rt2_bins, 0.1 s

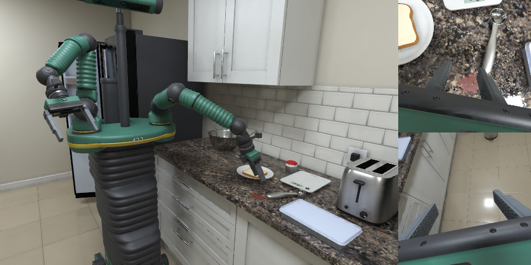R 383 -279 1230, 64 23 -73, 27 -96 -7, 110. L 632 411 997, 18 42 -89, 92 -38 0, 52. Base. Camera 1270 -400 1429, -79 57 -23, 58 81 2

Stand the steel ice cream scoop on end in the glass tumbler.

0 127 128 128 128 128 128 0 127 128 128 128 128 128 135 132 128 128
